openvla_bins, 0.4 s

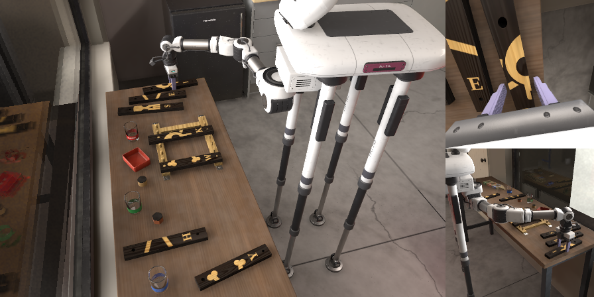R -258 -331 1885, 1 74 67, -33 -64 70, 57. Base. Camera 1073, 0 -73 -69

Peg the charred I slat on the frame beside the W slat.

128 128 128 128 128 128 61 128 128 128
